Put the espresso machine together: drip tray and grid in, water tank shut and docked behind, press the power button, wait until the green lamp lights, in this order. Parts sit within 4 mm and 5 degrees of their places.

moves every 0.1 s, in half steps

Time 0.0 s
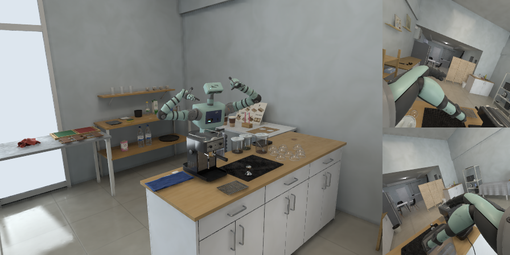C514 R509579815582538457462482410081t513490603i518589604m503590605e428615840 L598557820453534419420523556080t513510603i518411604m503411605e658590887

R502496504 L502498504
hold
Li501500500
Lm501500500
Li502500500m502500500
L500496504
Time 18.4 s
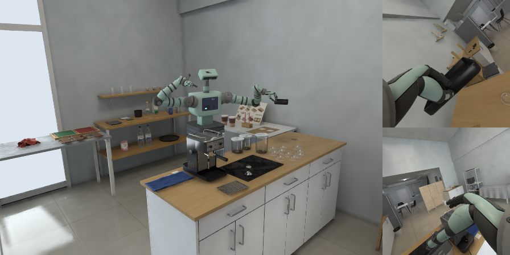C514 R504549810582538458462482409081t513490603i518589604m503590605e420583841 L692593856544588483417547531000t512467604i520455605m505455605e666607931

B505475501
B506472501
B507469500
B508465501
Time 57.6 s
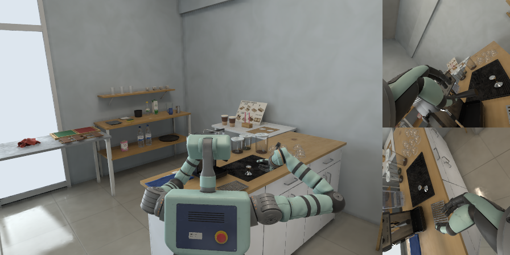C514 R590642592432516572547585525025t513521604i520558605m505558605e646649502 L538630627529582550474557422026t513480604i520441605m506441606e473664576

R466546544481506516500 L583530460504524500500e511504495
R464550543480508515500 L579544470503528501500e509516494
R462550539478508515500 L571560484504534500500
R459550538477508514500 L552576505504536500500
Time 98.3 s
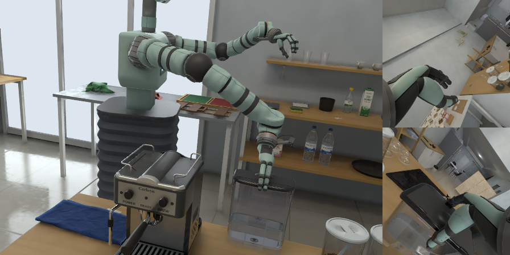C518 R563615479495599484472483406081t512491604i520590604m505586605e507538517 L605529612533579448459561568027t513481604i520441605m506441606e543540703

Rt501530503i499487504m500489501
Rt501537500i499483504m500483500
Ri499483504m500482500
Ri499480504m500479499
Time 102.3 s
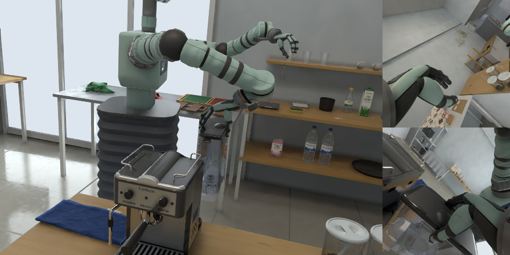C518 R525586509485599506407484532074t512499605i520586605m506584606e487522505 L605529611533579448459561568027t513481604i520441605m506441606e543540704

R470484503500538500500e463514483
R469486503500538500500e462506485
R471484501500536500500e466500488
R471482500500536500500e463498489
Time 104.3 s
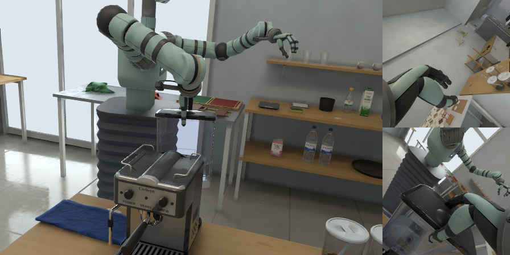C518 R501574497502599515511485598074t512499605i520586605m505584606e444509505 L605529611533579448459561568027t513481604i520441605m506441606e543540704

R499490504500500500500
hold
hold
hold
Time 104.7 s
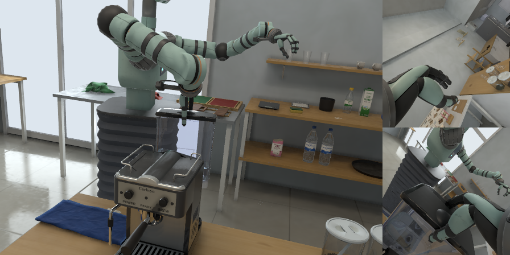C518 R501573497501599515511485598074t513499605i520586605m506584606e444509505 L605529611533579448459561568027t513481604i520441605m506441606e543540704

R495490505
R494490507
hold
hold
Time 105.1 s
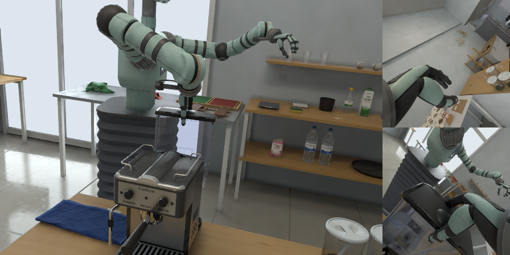C518 R501573498501599515511485598074t513499605i520586605m506584606e443509505 L605529611533579448459561568027t513481604i520441605m506441606e543540704

R497492503
hold
R494488499498508500500
R489482487498520500500
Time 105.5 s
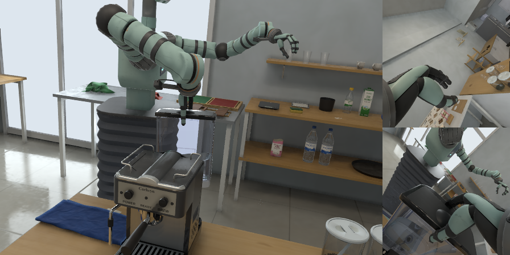C518 R500573497502599515516485598074t512499605i520586605m506584606e443508505 L606529611532579448459561568027t513481604i520441605m506441606e543540704

R485480484500522500500
R486482489500520500500
R492486492498514500500
R495488497498508500500
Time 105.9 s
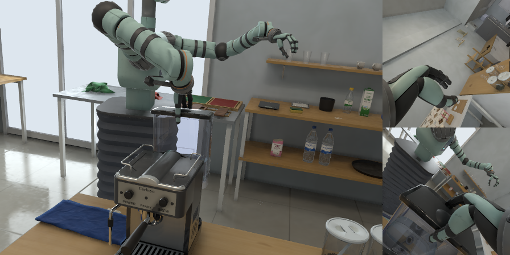C518 R498571493504599514529485595074t512499605i520586605m505584606e440507507 L605529611533579448459561568027t513481604i520441605m506441606e543540704

hold
R497490503
hold
hold
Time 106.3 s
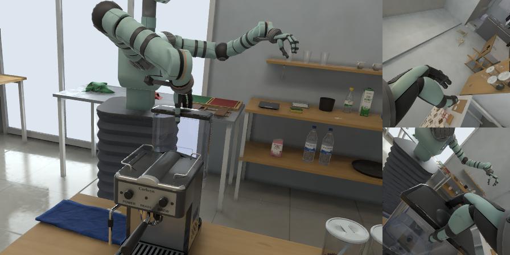C518 R498571493504599514529485594074t513499605i520586605m506584606e439506507 L605529611533579448459561568027t513481604i520441605m506441606e543540704

hold
R493502504494500501500
R490514506489500502500
R491520504491500502500
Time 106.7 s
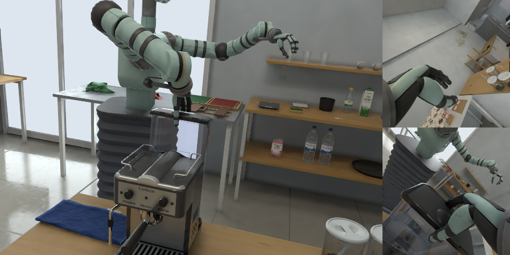C518 R497574493503599510529490595074t513499605i520586605m506584606e439506507 L605529611533579448459561568027t513481604i520441605m506441606e543540704

R493522504494500501500
R495526503
R497528503
R497524503i499487503m500480499
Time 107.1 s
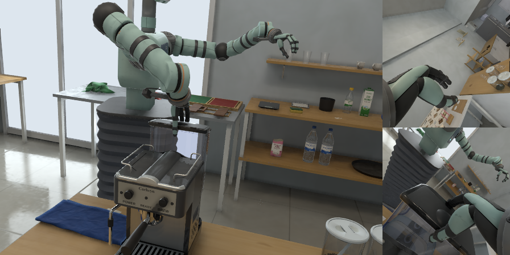C518 R497582493503600509529491595074t513499605i520586605m506584606e440507506 L605529611533579448459561568027t513481604i520441605m506441606e543540704

R497520503500500500500
R497518503
R497516503500500500500
R497516503
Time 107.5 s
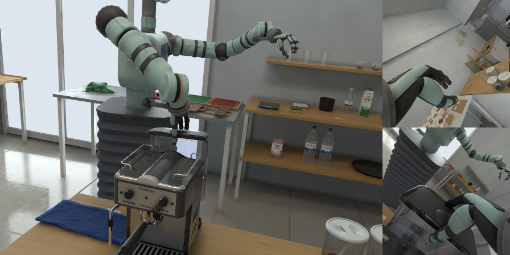C518 R497588493503599510530490595074t512499605i520587605m505584606e443509505 L605529611533579448459561568027t513481604i520441605m506441606e543540704

R497518505500500498500
R497516503502500499500
R497516503
R497516503500500498500
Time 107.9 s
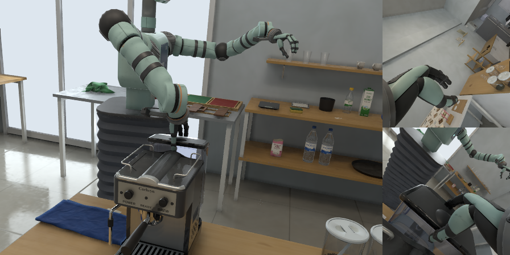C518 R497594493503599512529488595074t512499605i520587605m505584606e445511503 L605529611533579448459561568027t513481604i520441605m506441606e543540704

R497512503
R497504503
R497494503
hold
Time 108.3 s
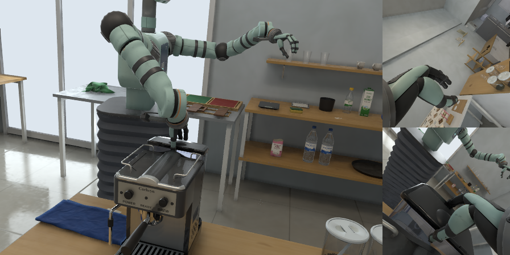C518 R497596493504599512529487595074t513499605i520587605m506584606e447513503 L605529611533579448459561568027t513481604i520441605m506441606e543540704

hold
hold
hold
hold
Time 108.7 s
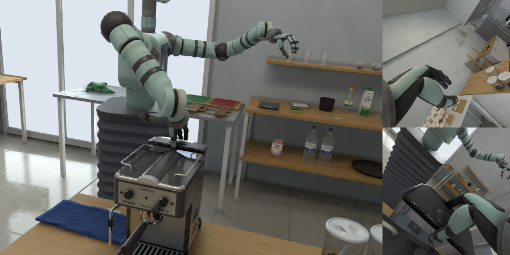C518 R497596493504599512529487595074t513499605i520587605m506584606e447513503 L605529611533579448459561568027t513481604i520441605m506441606e543540704

R500490502
hold
hold
hold
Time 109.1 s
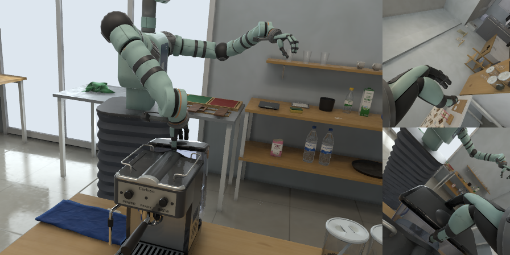C518 R497596493504599512529487595074t512499605i520587605m505584606e447513503 L605529611533579448459561568027t513481604i520441605m506441606e543540704

hold
hold
hold
hold
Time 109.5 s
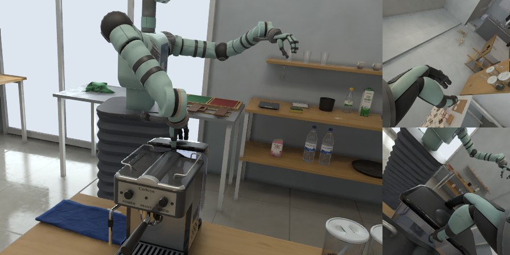C518 R497596493504599512529487595074t512499605i520587605m505584606e447513503 L605529611533579448459561568027t513481604i520441605m506441606e543540704

hold
hold
hold
hold
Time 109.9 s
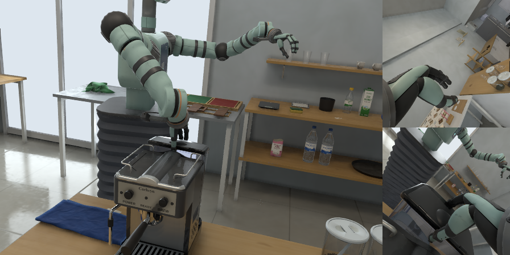C518 R497596493504599512529487595074t513499605i520587605m506584606e447513503 L605529611533579448459561568027t513481604i520441605m506441606e543540704

hold
hold
R497492503500500500500
R497494505
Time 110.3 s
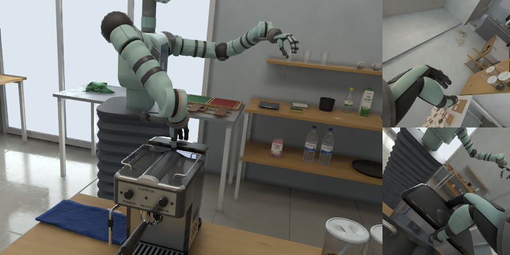C518 R497596493504599512529487595074t513499605i520587605m506584606e447513503 L605529611533579448459561568027t513481604i520441605m506441606e543540704

R497498505
R497500503
R499502504
R499506504500500500500
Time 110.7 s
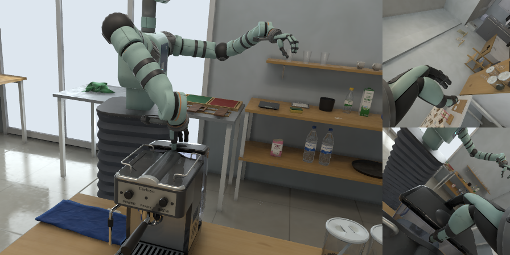C518 R497599493504599513529487595074t512499605i520587605m505584606e448514502 L605529611533579448459561568027t513481604i520441605m506441606e543540704

R497508503
R497508503
R497506503
R497504503
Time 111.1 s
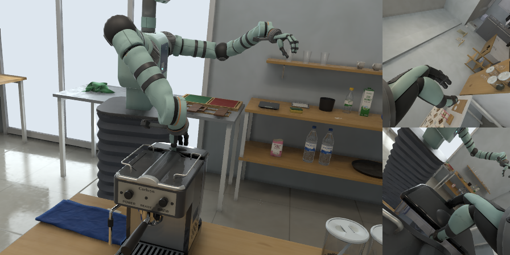C518 R497601493504599513530487595075t512499605i520587605m505584606e449515502 L605529612533579448459561568027t513481604i520441605m506441606e543540704

R497506503
R497506503
hold
R496506501
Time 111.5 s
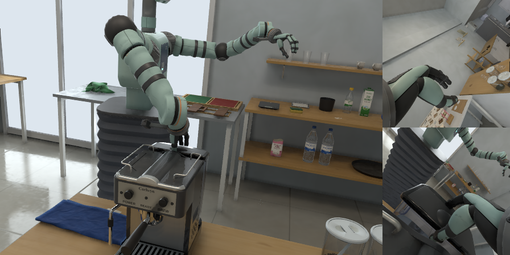C518 R498601493504599513530487595075t512498605i520587605m505584606e450515501 L605529612533579448459561568027t513481604i520441605m506441606e543540703

hold
hold
hold
Rt503531499i499487503m500481499
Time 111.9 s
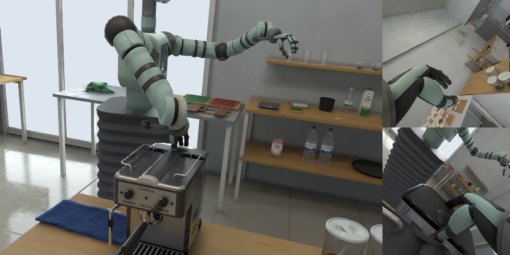C518 R498602493504599513530487595075t512498605i520587605m505584606e450516501 L605529612533579448459561568027t513481604i520441605m506441606e543540703

hold
R498492501
hold
hold
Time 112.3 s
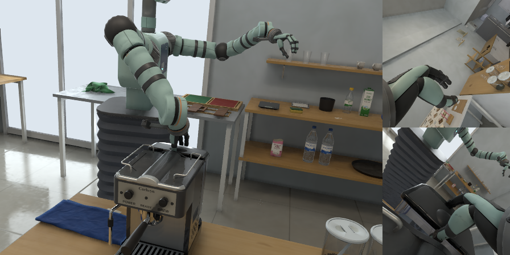C518 R498601493504599513529487595074t513499605i519587605m505584607e450515501 L605529611533579448459561568027t513481604i520441605m506441606e543540703

hold
hold
R497492503
hold
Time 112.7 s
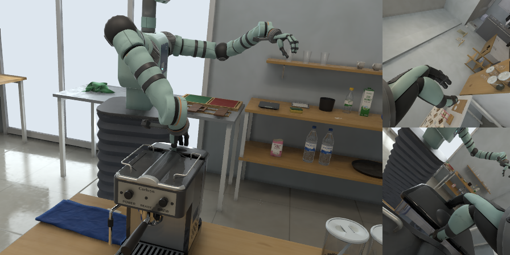C518 R498601493504599513529487595074t513499605i520587605m505584607e449515502 L605529612533579448459561568027t513481604i520441605m506441606e543540704

hold
hold
hold
R497492503
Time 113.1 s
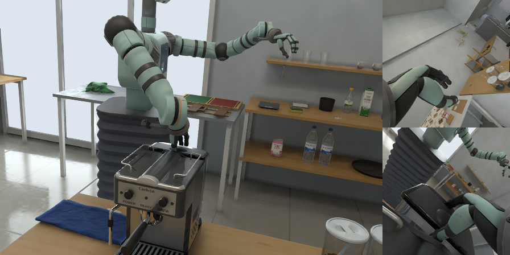C518 R498601493504599513529487595074t513499605i520587605m505584607e449515502 L605529611533579448459561568027t513481604i520441605m506441606e543540704

Rt500531499
hold
hold
R497496503t499520501i499492502m500487500
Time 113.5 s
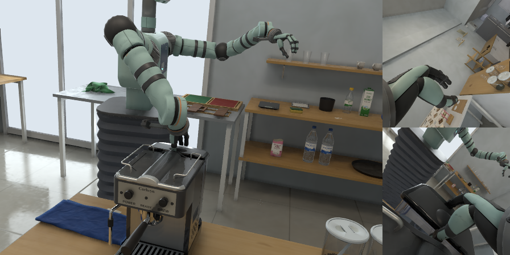C518 R498601493504599513529487595074t513499605i519587605m505584607e449515502 L605529611533579448459561568027t513481604i520441605m506441606e543540704

Rt500505500i500498500m500497500
Rt501499500i500501500m500501500
Rt501499500m500501500
Rt501499500m500501500
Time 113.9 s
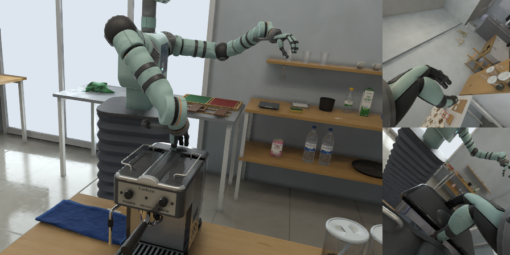C518 R498601493504599513529487595079t513496604i519588605m505586607e449515502 L605529612533579448459561568027t513481604i520441605m506441606e543540704

Rt501499500
Rt501499500
Rt501499500
Ri500501500
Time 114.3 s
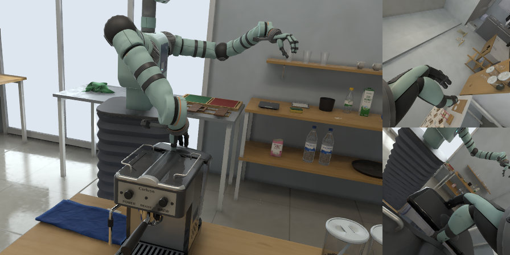C518 R497601493504599513529487595081t513494604i519588605m505586607e449515502 L605529612533579448459561568027t513481604i520441605m506441606e543540703

hold
hold
Rt501501500
Rt501502500
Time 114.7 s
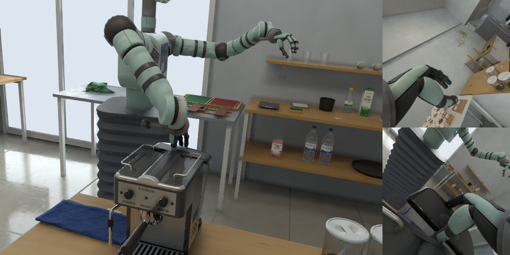C518 R498601493504599513529487595081t513493604i519588605m505586607e449515502 L605529612533579448459561568027t513481604i520441605m506441606e543540703

Rt501503501
Rt501503501
Rt501504501
hold
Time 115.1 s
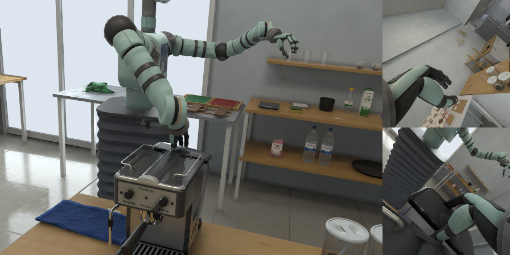C518 R498601493504599513529487595079t514495605i519588605m505586607e449515502 L605529612533579448459561568027t513481604i520441605m506441606e543540703

Rt501504501
Rt501504501
hold
Rt501504501
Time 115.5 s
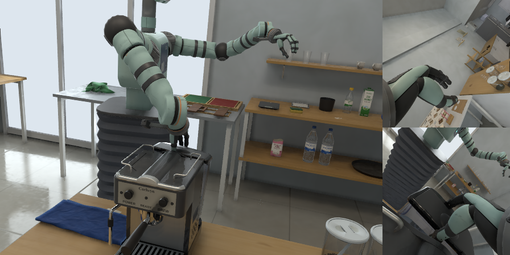C518 R498601493504599512529487595078t514497605i519589604m505586607e449515502 L605529612533579448459561568027t513481604i520441605m506441606e543540703

hold
Rt501504500
hold
Rt501504500
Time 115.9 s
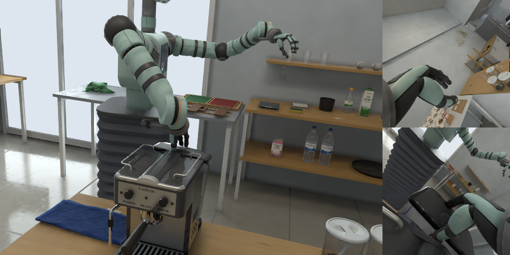C518 R498601493504599513529487595078t514497605i519589604m505586607e449515502 L605529612533579448459561568027t513481604i520441605m506441606e543540703

hold
Rt501502500
Rt501501500
hold
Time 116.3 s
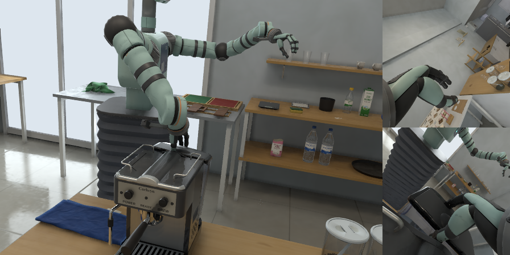C518 R498601493504599513529487595078t514497604i519589604m505586607e449515502 L605529612533579448459561568027t513481604i520441605m506441606e543540703

hold
hold
hold
hold
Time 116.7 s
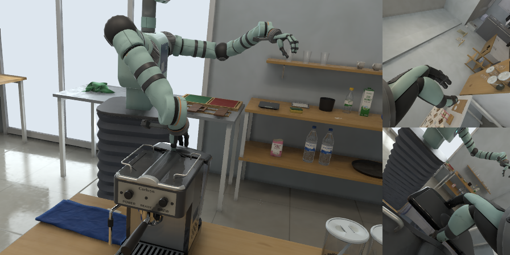C518 R498601493504599513529487595078t514497604i519589604m505586607e449515502 L605529612533579448459561568027t513481604i520441605m506441606e543540703

Rt500502500
hold
Ri501500500
hold
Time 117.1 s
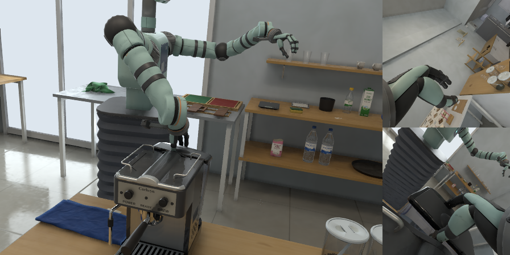C518 R498601493504599513529487595078t514497604i520589604m505586607e449515502 L605529612533579448459561568027t513481604i520441605m506441606e543540703

hold
hold
hold
Ri500499500
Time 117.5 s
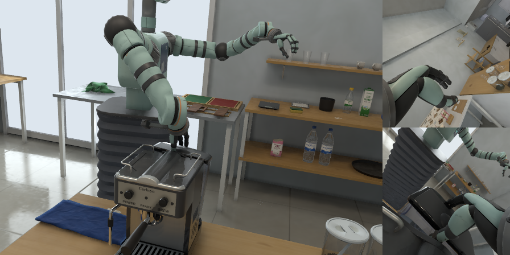C518 R498601493504599513529487595078t514497604i520589604m505586607e449515502 L605529612533579448459561568027t513481604i520441605m506441606e543540703

hold
hold
hold
Ri500501500
